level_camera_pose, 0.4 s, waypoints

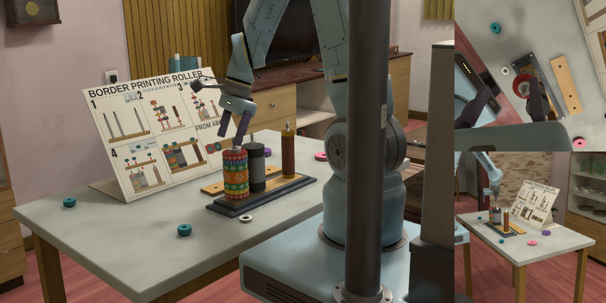R -26 308 1146, -35 93 -14, -45 -3 89, 69. Base. Camera 489, -2 30 96, 100 5 0
R494577537465593486455497589069 B500500500

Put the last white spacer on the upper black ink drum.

R496581524488599497469499595069
